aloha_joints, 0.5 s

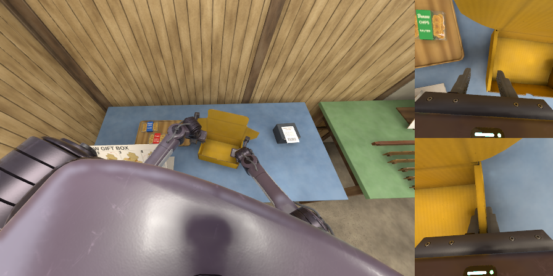R joints 21 3 -53 49 0 -42 47, 513 -20 28, 42 5 -91, 12 -99 0, 9. L joints -5 10 -4 92 -25 -73 39, 455 225 137, 20 2 -98, 14 -99 1, 50. Torso joints 945. Base. Camera 114 26 877, 44 18 -88, 38 -93 0
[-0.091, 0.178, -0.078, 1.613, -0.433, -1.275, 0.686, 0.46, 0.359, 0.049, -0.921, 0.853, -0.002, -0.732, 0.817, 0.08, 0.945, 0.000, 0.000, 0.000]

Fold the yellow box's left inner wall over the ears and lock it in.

[-0.089, 0.177, -0.080, 1.611, -0.432, -1.276, 0.687, 0.46, 0.360, 0.049, -0.923, 0.850, 0.003, -0.728, 0.817, 0.00, 0.945, -0.029, 0.129, -0.259]
